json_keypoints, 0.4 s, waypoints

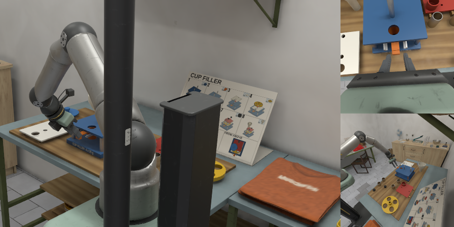R 618 -304 904, -1 -61 -79, -100 1 0, 35. Base. Camera -619 697 1590, 58 -74 -35, -77 -63 5
{"arm": {"points": [619.9, -230.0, 998.9, 645.9, -304.0, 904.0, 591.1, -303.3, 904.2]}, "base": [0.0, 0.0, 0.000]}

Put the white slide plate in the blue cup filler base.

{"arm": {"points": [578.4, -229.6, 1017.0, 588.1, -298.9, 916.5, 540.4, -288.5, 916.6]}}
